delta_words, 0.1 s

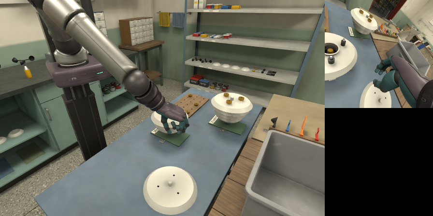R 32 419 534, 2 100 0, 99 -2 10, 19, tips 15 30 124, 24 64 125, 7 64 125, -10 40 66, -21 39 60. Base. Camera 577, -1 51 86, 100 3 0

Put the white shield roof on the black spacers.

R left 9 down 23 near 53 cw 12 tipleft 1 close 1t500500500i500500500m500499500r500500499l500500500 B500500500
